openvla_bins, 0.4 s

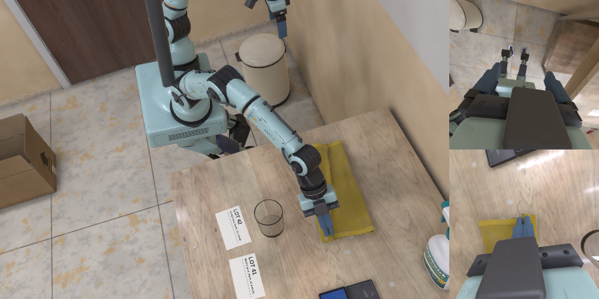R 282 220 1320, 34 86 37, -94 32 13, 4. L 183 -427 1649, 19 58 79, 22 76 -61, 94. Camera 1267, -19 -58 -79

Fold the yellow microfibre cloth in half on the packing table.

121 127 124 128 128 128 108 128 128 128 128 128 128 255
